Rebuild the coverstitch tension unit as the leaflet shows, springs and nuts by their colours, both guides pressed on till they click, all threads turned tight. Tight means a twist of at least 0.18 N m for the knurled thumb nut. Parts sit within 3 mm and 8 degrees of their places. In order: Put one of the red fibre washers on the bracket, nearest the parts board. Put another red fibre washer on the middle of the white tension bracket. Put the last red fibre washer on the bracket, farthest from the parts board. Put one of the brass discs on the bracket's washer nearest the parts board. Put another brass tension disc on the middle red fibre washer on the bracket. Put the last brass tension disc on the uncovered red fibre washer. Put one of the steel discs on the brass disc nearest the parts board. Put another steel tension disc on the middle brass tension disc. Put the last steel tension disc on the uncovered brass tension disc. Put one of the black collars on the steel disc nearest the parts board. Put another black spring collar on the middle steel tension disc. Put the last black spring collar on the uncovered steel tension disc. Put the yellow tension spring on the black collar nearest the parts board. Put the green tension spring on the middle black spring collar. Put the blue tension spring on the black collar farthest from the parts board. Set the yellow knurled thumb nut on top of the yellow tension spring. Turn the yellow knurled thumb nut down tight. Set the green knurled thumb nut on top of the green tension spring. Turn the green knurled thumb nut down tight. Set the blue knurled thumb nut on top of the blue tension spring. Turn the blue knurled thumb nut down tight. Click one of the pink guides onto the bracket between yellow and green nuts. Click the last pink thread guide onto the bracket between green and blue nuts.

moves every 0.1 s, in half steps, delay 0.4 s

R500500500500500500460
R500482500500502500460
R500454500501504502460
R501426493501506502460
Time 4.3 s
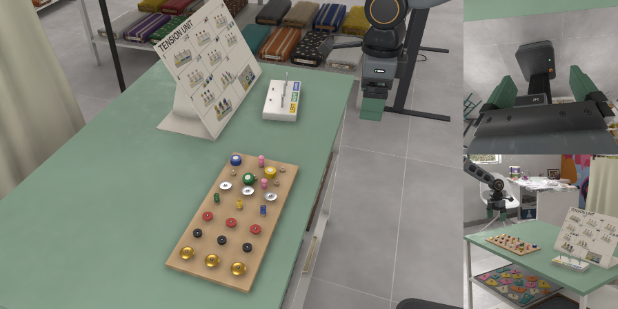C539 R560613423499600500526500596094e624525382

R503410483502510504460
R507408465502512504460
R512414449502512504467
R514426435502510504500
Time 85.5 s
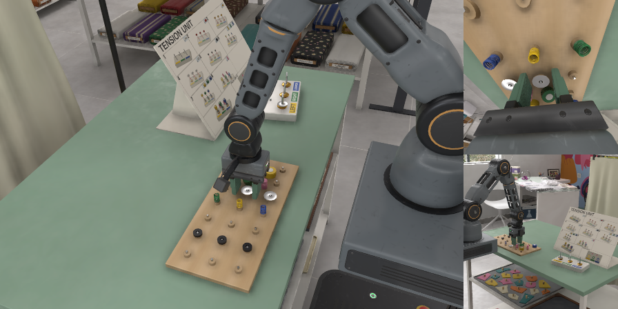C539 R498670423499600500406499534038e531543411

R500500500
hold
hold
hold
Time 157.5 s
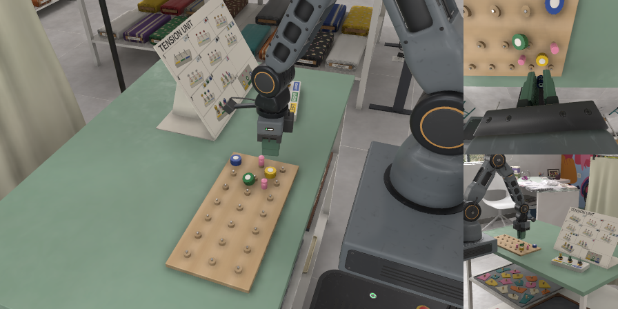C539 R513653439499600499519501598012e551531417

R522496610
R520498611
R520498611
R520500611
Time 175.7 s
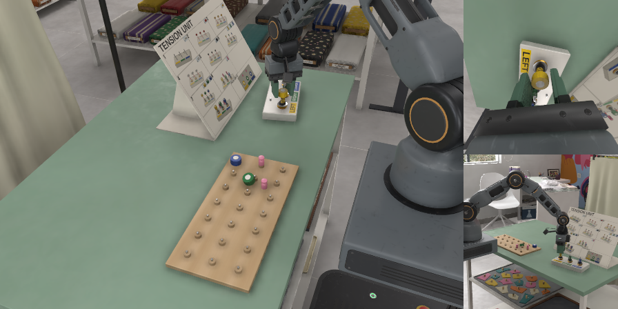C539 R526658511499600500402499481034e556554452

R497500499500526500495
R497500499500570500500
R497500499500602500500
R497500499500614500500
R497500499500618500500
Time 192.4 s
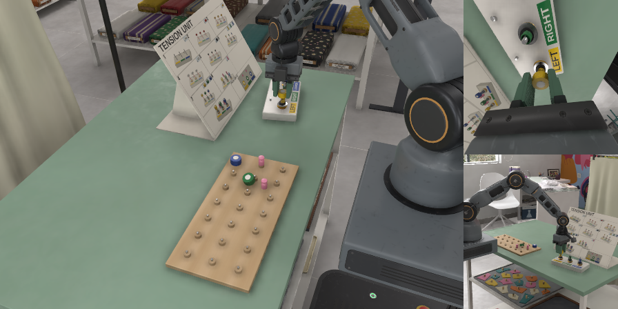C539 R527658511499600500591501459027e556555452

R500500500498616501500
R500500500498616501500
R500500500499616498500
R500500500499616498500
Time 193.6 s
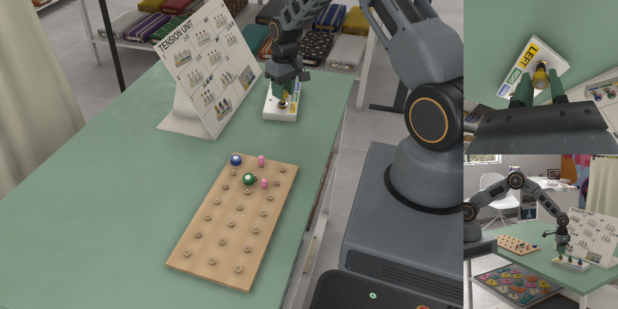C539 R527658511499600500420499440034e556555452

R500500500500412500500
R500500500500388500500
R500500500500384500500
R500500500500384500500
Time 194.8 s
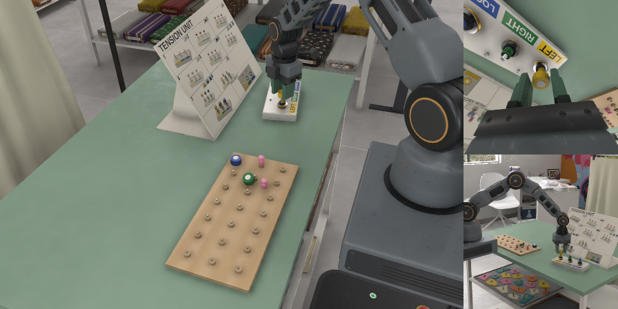C539 R527658511499600500567501426035e556555452

R500500500500384500500
R500500500500384500500
R500500500500384500500
R500500500501384502500
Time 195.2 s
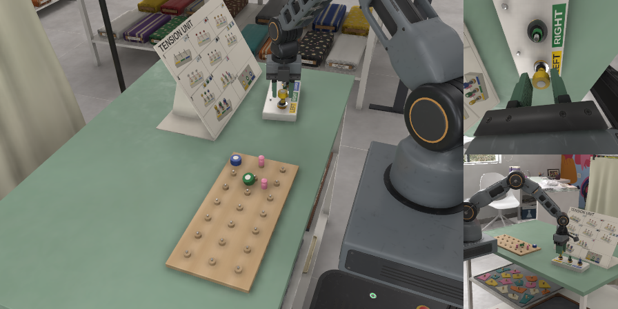C539 R527658511499600500599501490035e556555452

R500500500501384502500
R500498500500384500500
R500500500500384500500
R500500500500384500500
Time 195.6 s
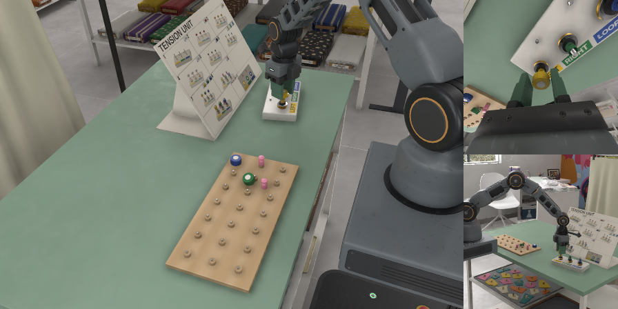C539 R526658511499600500574501567035e556555452

R500500500500386500500
R500500500501384502500
R500500500501384502500
R500500500500384500500
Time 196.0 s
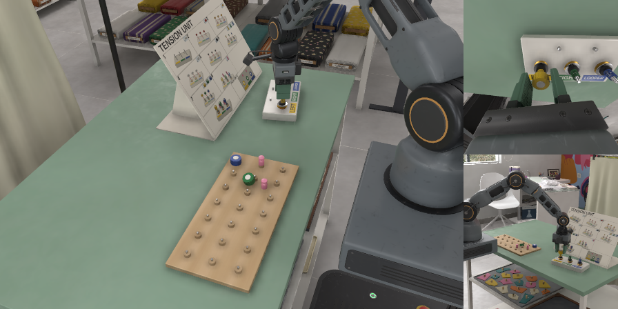C539 R526658511499600500490500599035e556555452

R500500500502384499500
R500500500501384502500
R500498500501392502500
R500500500500430500500
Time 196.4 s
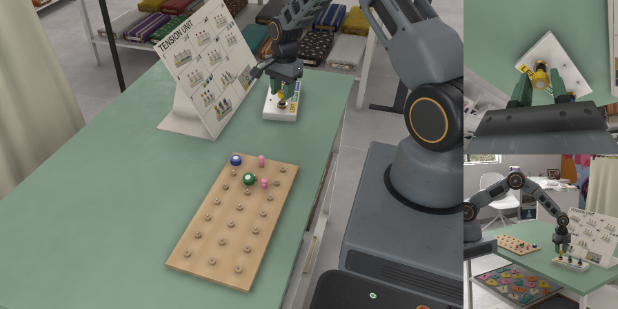C539 R527658511499600500420499560035e556555452

hold
hold
hold
R500500500500500500484
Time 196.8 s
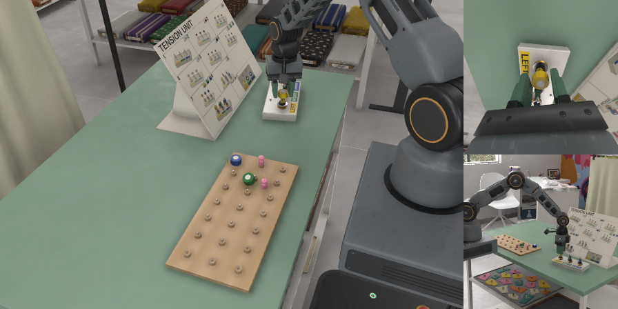C539 R526658511499600500401499485035e556555452

hold
hold
hold
hold
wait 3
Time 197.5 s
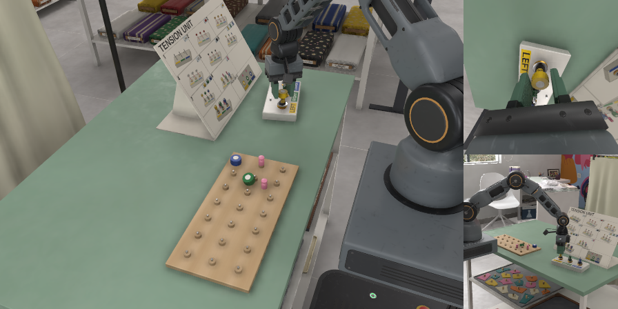C539 R526658511499600500402499480035e556555452

R497498499500524500500
R497498499500566500500
R497500499500600500500
R497498499500612500500
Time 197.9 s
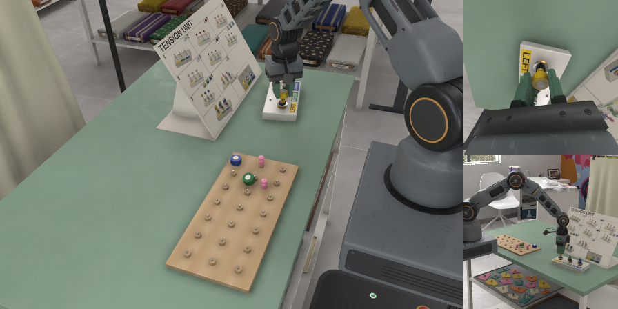C539 R527658511499600500402499480027e556555452

R497498499500612500500
R497500499500612500500
R497500499500614500500
R497500499500614500500
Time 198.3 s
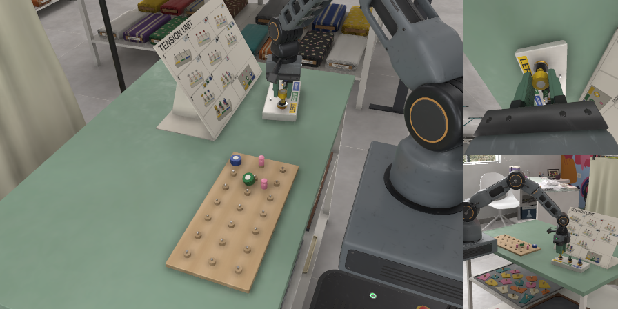C539 R527658511499600500405499530027e556555452

R497500499500614500500
R497500499500612500500
R497498499498612501500
R497500499498612501500
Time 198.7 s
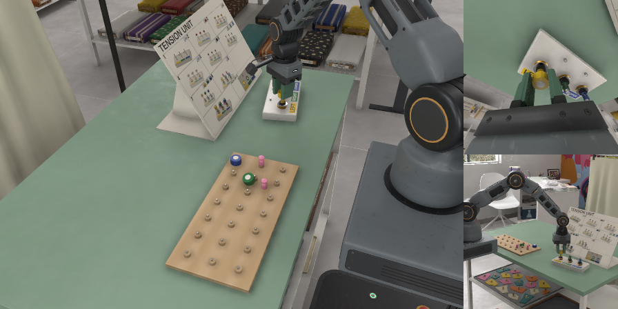C539 R527658511499600500447499584027e556555452

R497500499498614501500
R500498500498614501500
R500498500498614501500
R500498500498614501500
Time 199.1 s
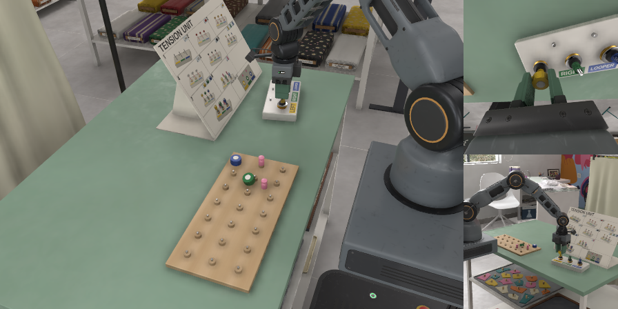C539 R527658511499600501533500594027e556555452

R498500501498612501500
R498500501500612500500
R500500500500600500500
R500500500500580500500
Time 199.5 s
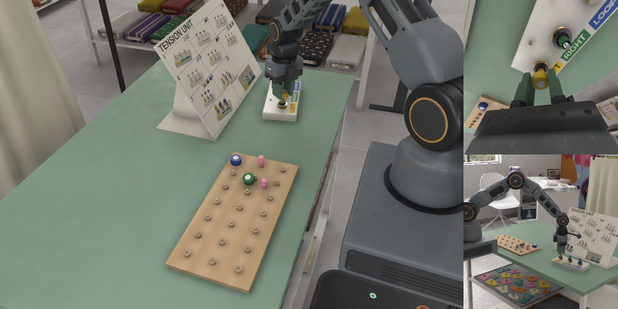C539 R527658511499600500591501541027e556555452

R500498500500564500500
R500498500500558500500
R500498500500558500500
R500500500500560500500
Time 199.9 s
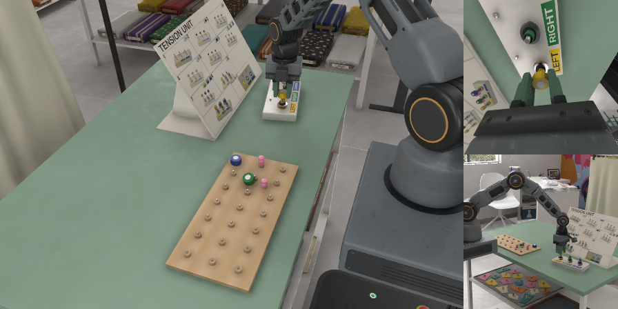C539 R527659511499600500595501468027e556555452

R500500500500560500500
R500500500500558500500
R500500500500546500500
R500500500500524500500
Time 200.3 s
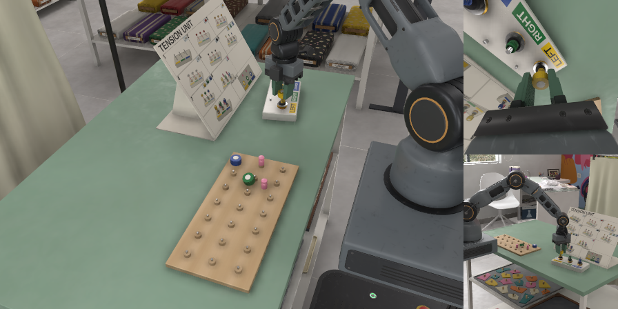C539 R527659511499600500573501432027e556555452

hold
hold
R500498500500502500510
R500498500500502500509
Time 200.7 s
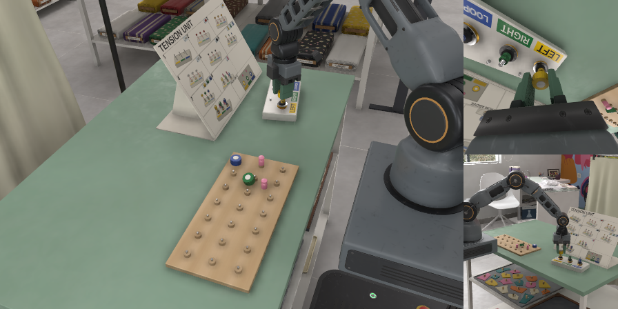C539 R527659511499600500545501411027e556555452

hold
hold
R499496498500498500500
R498476496498482501500
R495456489499460503500
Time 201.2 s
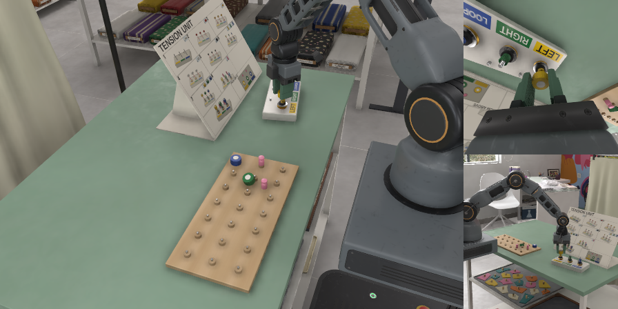C539 R527658511499600500544501410031e556555452

R487456466497434504500
R478472439497416504500
R472486427497408504500
R473490424496408504500
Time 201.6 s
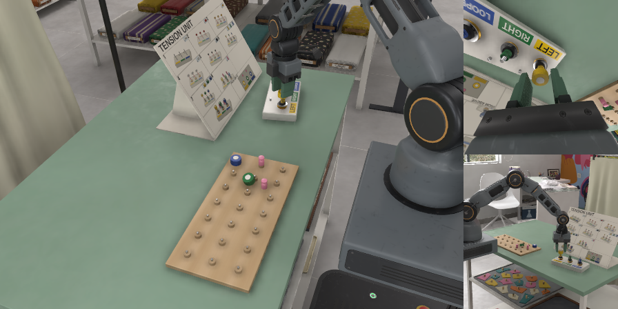C539 R526655511498600500551501414036e556554451

R473494424495408503500
R473496424494406501500
R472498422494406501500
R473500424494408501500
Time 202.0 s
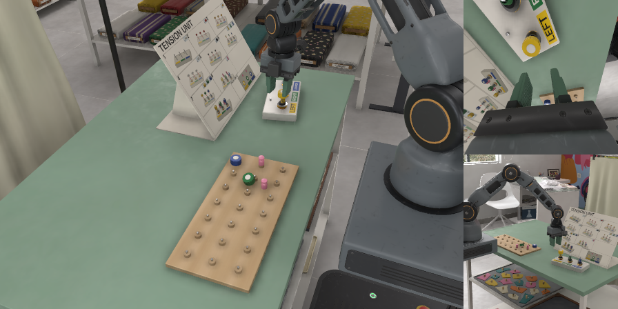C539 R523650500497600498587502450036e556546444

R473502424494408501500
R476502425495406498500
R476502425495406498500
R476504425495408498500
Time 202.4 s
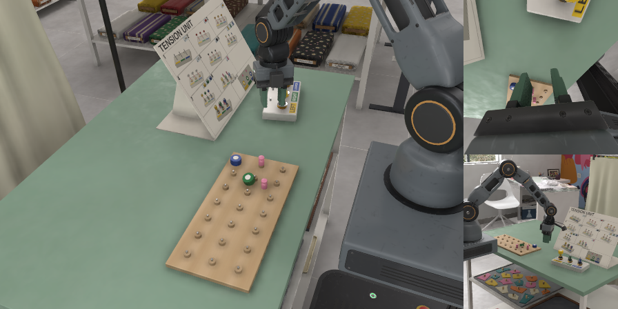C539 R516649482499600492597503524036e553541437

R474506426495408498500
R475508428496408496500
R475510428497408495500
R475512428497408495500
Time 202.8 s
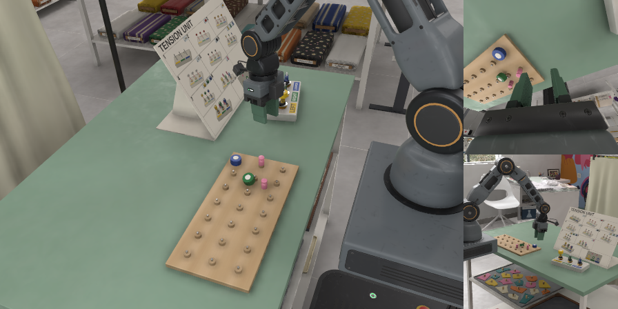C539 R511649466506599491561503579036e550539430

R474516430498408496500
R475520432498408496500
R475526437500410496500
R478532442500418496500
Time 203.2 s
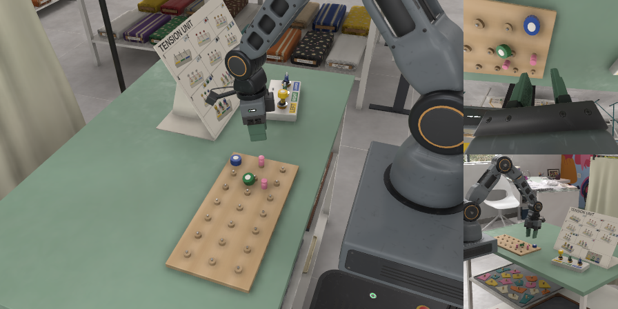C539 R506651451514599496499504600036e545537423

R485536461499448498500
R492536479499480498500
R498524492
hold
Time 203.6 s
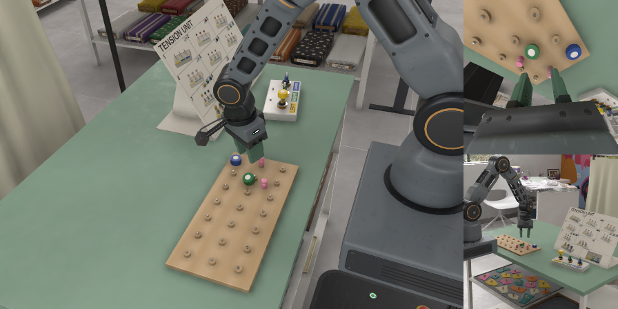C539 R500656437517598507438505578036e539538415

R500500500
hold
hold
hold
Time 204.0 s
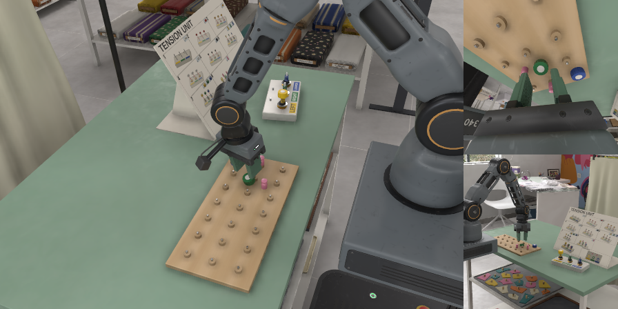C539 R499662433517598509426507567036e533542412

R500512500499500503500
R500522500
R503530501499500503500
R501530502
R500524500
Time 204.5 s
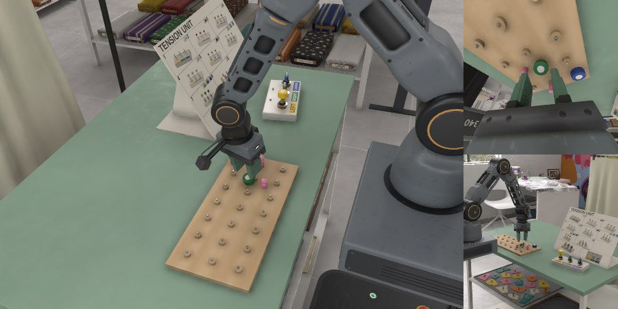C539 R499662433517598509427506568036e533542412

R500514500
R500506500
hold
hold
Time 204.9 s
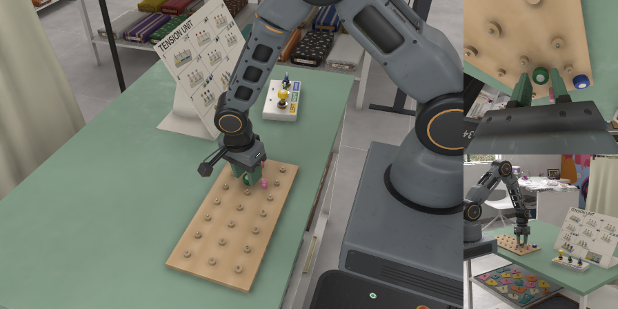C539 R499668433515599508426505568036e531545414

R500500500500500500486
hold
hold
hold
hold
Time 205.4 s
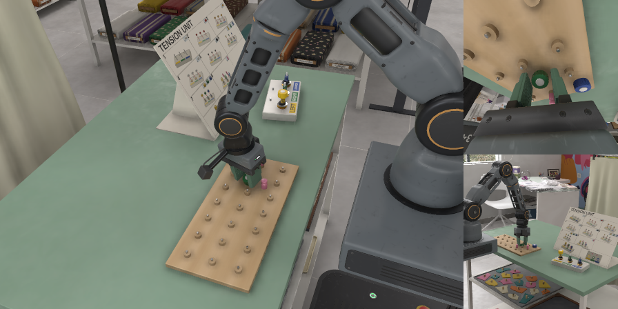C539 R499670433515599508426505568036e530546414

hold
R500496500
R501478502498506501500
R504456507497514504500
R512442532496520506500
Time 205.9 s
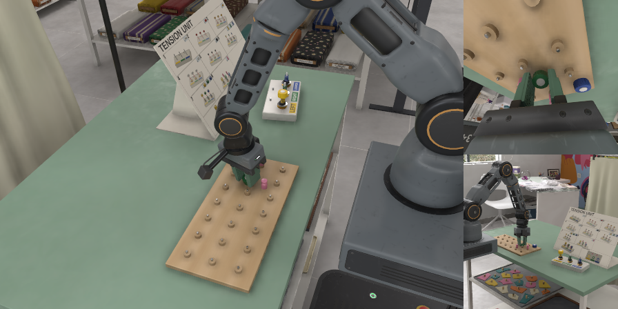C539 R499670433515599508426505567027e530546414

R521442559495524507500
R527450580495528507500
R530462590495528507500
R532472596497526508500
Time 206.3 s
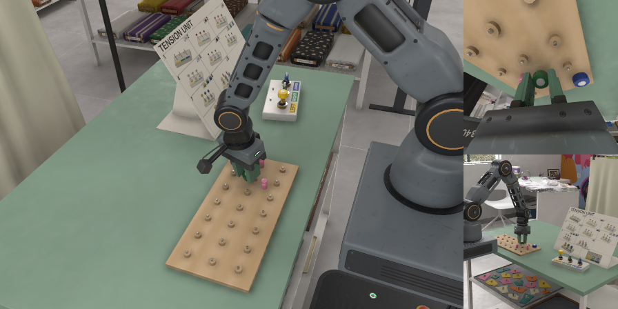C539 R499665433514599507430505571027e533543414

R533478597497526508500
R534482599497528508500
R532486600498528510500
R532490600498526510500
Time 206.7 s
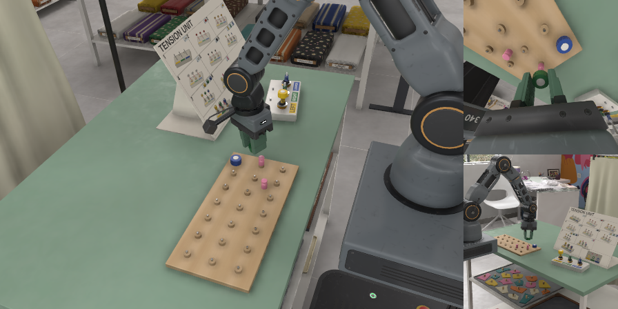C539 R503655446510600502442504581027e543537420

R532492600500526509500
R532492600500528509500
R535494601500528509500
R533498602500528509500
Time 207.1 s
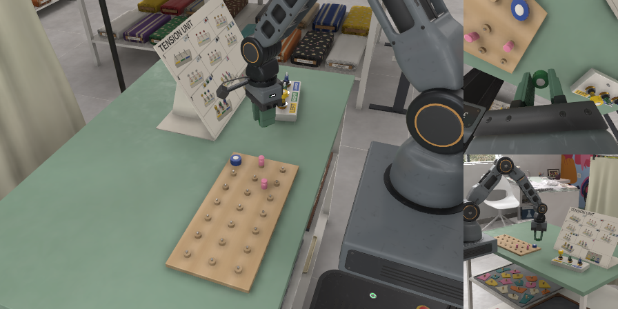C539 R511651469502600497461504592027e550538430

R533500602500526509500
R533502602502526508500
R533504602503528510500
R532510598503528510500
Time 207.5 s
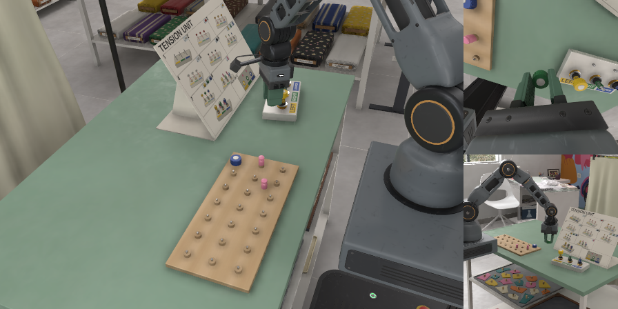C539 R518649490495600496479502598027e555542439

R529512588503526510500
R521518563504526509500
R511522539504524507500
R504516516502514504500
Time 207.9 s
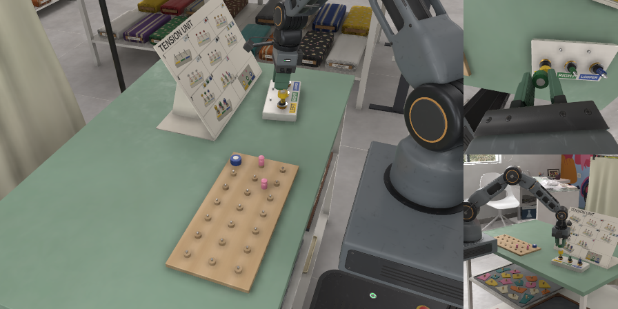C539 R525649512488599498499502600027e559550450

hold
hold
hold
hold
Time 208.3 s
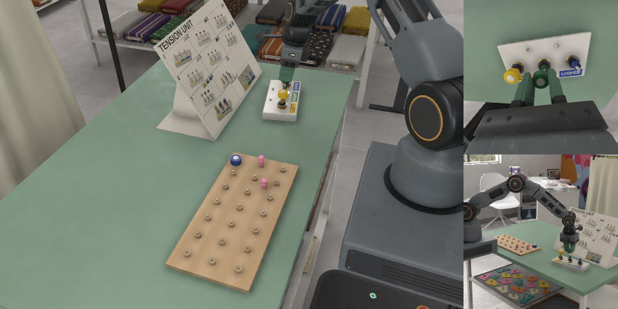C539 R530653526481598503517501599027e563558457

R500502500501500502500
R500504500502500504500
R500508500
R500510500
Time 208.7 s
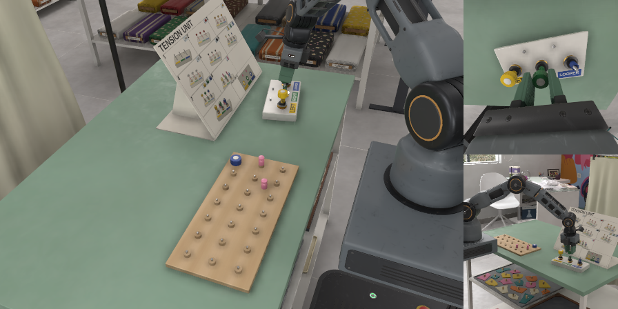C539 R530653527481598503519500598027e563559457

R500510500
R500508500
R500508500
R500510500
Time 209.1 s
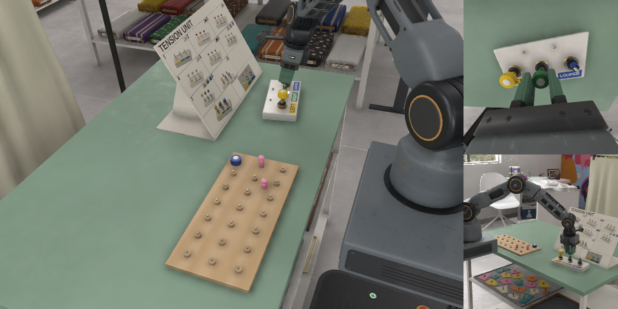C539 R530655527479598504519500598027e563559458

hold
hold
R499506498500516500500
R499506498500532500500
